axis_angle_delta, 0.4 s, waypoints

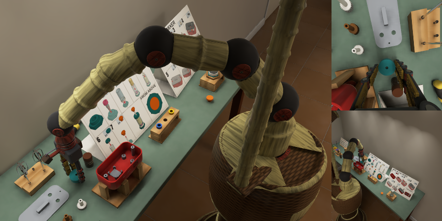R 443 555 912, 0 1 -100, 99 15 0, 52. Base. Camera -315 750 1960, 54 -45 -71, -63 -77 1

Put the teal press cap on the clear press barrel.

position: 0.6 -5.8 12.4; rotation: -0.01 -0.01 1.00 28.2; gripper: 4.5
base: 0.0 0.0 0.0
